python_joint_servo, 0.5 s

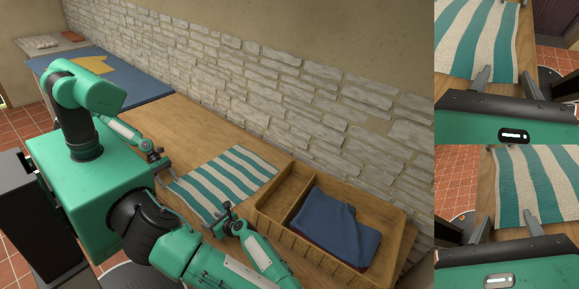R joints 54 67 -93 125 110 -25 112, 377 -137 17, 2 83 -55, 100 0 3, 63. L joints 61 68 -102 125 115 -23 108, 376 141 19, 1 -83 -55, -100 1 -3, 60. Torso joints 616. Base. Camera -73 -588 915, 57 55 -62, 72 -70 4
right.servo_j([0.939, 1.176, -1.625, 2.181, 1.920, -0.440, 1.960])
right.gripper.move(0.063)
left.servo_j([1.073, 1.180, -1.776, 2.183, 2.011, -0.401, 1.885])
left.gripper.move(0.060)
torso.move(0.616)
base.move(0.000, 0.000, 0.000)

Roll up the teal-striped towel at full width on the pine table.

right.servo_j([0.934, 1.173, -1.627, 2.174, 1.919, -0.438, 1.958])
left.servo_j([1.071, 1.173, -1.785, 2.175, 2.017, -0.394, 1.873])
